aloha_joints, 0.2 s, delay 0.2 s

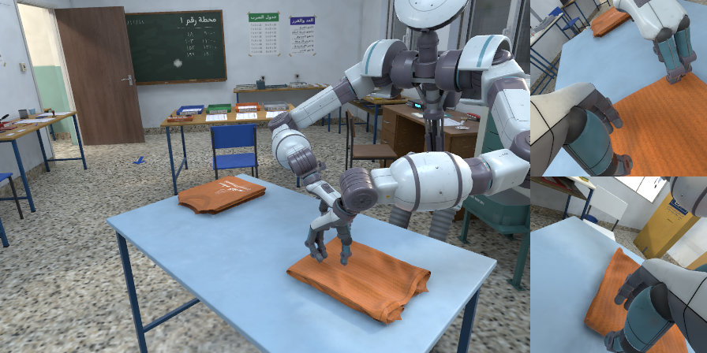R joints 67 43 -68 105 83 -55 -37, 590 -27 74, -1 7 -100, 7 100 7, 50, tips 21 23 153, 30 93 154, 6 93 155. L joints 83 33 -75 78 90 -65 -47, 753 88 90, -3 15 -99, -9 99 15, 49, tips 22 -23 153, 30 -93 155, 6 -93 154. Torso joints 504. Base. Camera 1487 626 666, -63 -70 -34, -73 68 -4
[1.456, 0.584, -1.316, 1.370, 1.573, -1.142, -0.819, 0.41, 0.022, -0.023, 0.153, 0.030, -0.093, 0.155, 0.006, -0.093, 0.154, 1.173, 0.742, -1.183, 1.832, 1.445, -0.959, -0.650, 0.42, 0.021, 0.023, 0.153, 0.030, 0.093, 0.154, 0.006, 0.093, 0.155, 0.504, 0.000, 0.000, 0.000]

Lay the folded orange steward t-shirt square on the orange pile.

[1.458, 0.451, -1.338, 1.289, 1.531, -1.108, -0.777, 0.41, 0.022, -0.023, 0.153, 0.030, -0.093, 0.154, 0.006, -0.093, 0.154, 1.147, 0.742, -1.169, 1.820, 1.474, -0.920, -0.698, 0.42, 0.022, 0.023, 0.153, 0.030, 0.093, 0.155, 0.006, 0.092, 0.154, 0.504, 0.000, 0.000, 0.000]
